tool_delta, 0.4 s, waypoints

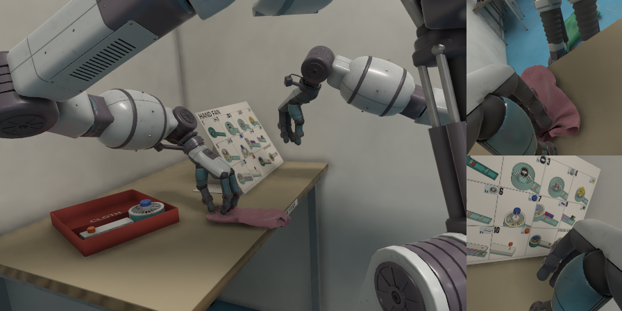R 176 198 1111, 0 100 1, -38 -1 92, 32, tips 22 32 153, 30 84 155, 6 84 154. L -70 333 902, 0 100 1, -89 0 46, 21, tips 21 -37 153, 30 -78 155, 6 -79 155. Base. Camera 358, -2 21 98, 100 8 0

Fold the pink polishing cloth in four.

R500500500t500500500i500500500m500500500 L501504500500500500520t500511500i500489500m500489500 B500500500
